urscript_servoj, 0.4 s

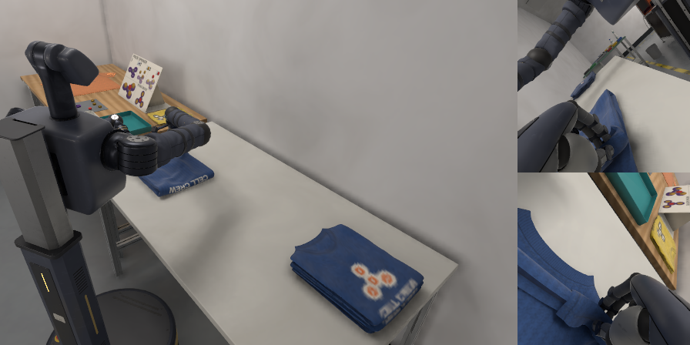R joints 79 6 -90 60 68 -57 -6, 658 26 48, 13 -32 -94, 52 83 -21, 3, tips 16 40 123, 22 59 126, 4 57 126, -13 55 122, -28 54 109. L joints 37 30 -31 79 106 -100 -89, 465 136 49, -14 -41 -90, 46 78 -43, 1, tips 16 -43 122, 20 -60 126, 4 -58 125, -12 -53 122, -27 -55 109. Torso joints 662. Base. Camera -661 -847 876, 81 27 -52, 35 -94 5
servoj([1.3736, 0.1119, -1.5735, 1.0410, 1.1831, -0.9957, -0.1048]) # right
rq_move(246) # right
set_thumb([0.016, 0.040, 0.123]) # right
set_index([0.022, 0.059, 0.126]) # right
set_middle([0.004, 0.057, 0.126]) # right
set_ring([-0.013, 0.055, 0.122]) # right
set_little([-0.028, 0.054, 0.109]) # right
servoj([0.6517, 0.5322, -0.5440, 1.3737, 1.8417, -1.7386, -1.5560]) # left
rq_move(253) # left
set_thumb([0.016, -0.043, 0.122]) # left
set_index([0.020, -0.060, 0.126]) # left
set_middle([0.004, -0.058, 0.125]) # left
set_ring([-0.012, -0.053, 0.122]) # left
set_little([-0.027, -0.055, 0.109]) # left
set_torso([0.662])
set_base([0.000, 0.000, 0.0000])

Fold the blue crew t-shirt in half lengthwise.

servoj([1.3736, 0.1110, -1.5736, 1.0391, 1.1816, -0.9956, -0.1044]) # right
rq_move(235) # right
set_thumb([0.015, 0.035, 0.125]) # right
set_index([0.021, 0.058, 0.126]) # right
set_middle([0.004, 0.058, 0.126]) # right
set_ring([-0.013, 0.059, 0.121]) # right
set_little([-0.028, 0.060, 0.109]) # right
servoj([0.6519, 0.5321, -0.5439, 1.3735, 1.8423, -1.7397, -1.5557]) # left
rq_move(232) # left
set_thumb([0.015, -0.034, 0.124]) # left
set_index([0.021, -0.058, 0.125]) # left
set_ring([-0.012, -0.059, 0.121]) # left
set_little([-0.027, -0.061, 0.109]) # left
set_base([0.000, 0.000, 0.0003])
